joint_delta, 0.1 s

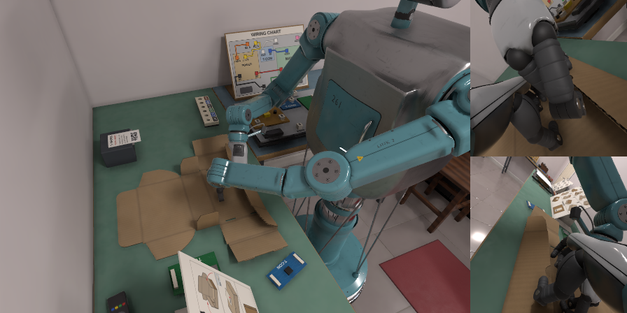R joints 14 28 -28 112 49 -66 -29, 394 -104 40, 4 9 -100, 46 88 10, 30, tips 16 17 107, 16 79 108, 6 44 74. L joints 62 -10 -81 39 91 -50 -62, 464 -128 -1, 1 -1 -100, 9 100 0, 30, tips 14 -16 107, 16 -78 108, 6 -44 74. Torso joints 330. Base. Camera 662 467 728, -29 -68 -67, -92 39 1

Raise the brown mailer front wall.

R540501483431568508413501t498499500i500500500m500500500 L489486508459512499464503t504502501i499497501m500500500 T499 B500500500
